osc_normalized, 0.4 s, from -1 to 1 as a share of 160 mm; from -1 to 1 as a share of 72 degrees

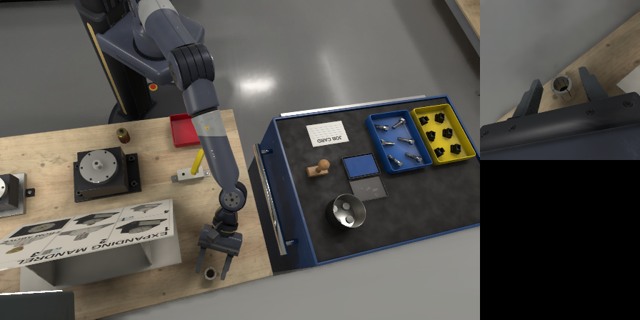R 651 -537 53, 25 -80 -54, -95 -30 1, 59. Base. Camera 631 -583 936, -9 39 -92, 84 52 14

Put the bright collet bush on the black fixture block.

[0.008, -0.027, -0.141, 0.001, 0.001, 0.000, 0.18, 0.000, 0.000, 0.000]
